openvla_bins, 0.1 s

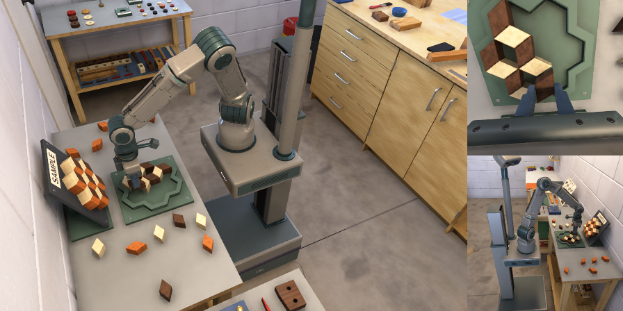R -329 83 1194, -2 70 71, 42 65 -64, 30. Base. Camera 993, 2 -70 -71

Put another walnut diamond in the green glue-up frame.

128 129 129 128 128 128 45 128 128 128
